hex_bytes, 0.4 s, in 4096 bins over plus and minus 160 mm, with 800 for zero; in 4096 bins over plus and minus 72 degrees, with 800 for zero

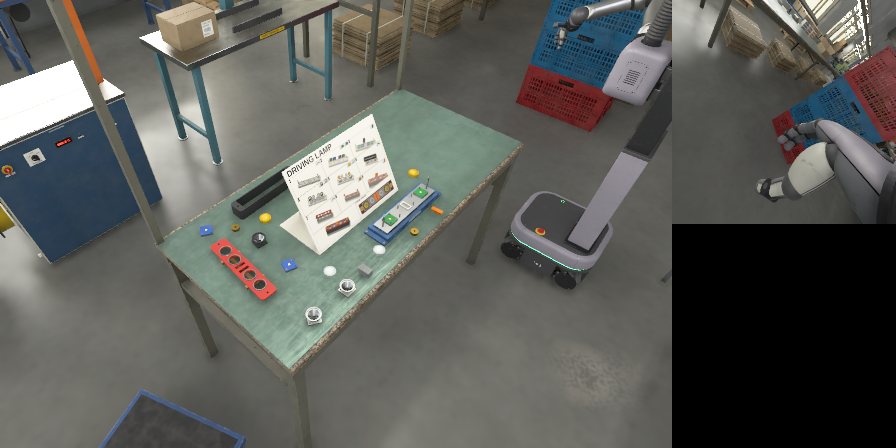R 1107 976 2118, 0 100 0, 19 0 98, 53, tips 12 7 104, 20 72 105, 5 72 105, -8 33 55. Base. Camera 1915, 1 74 68, 100 -1 0

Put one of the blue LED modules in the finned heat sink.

7F87F37F78008008005738008008008008008008008008008008008008707C0811
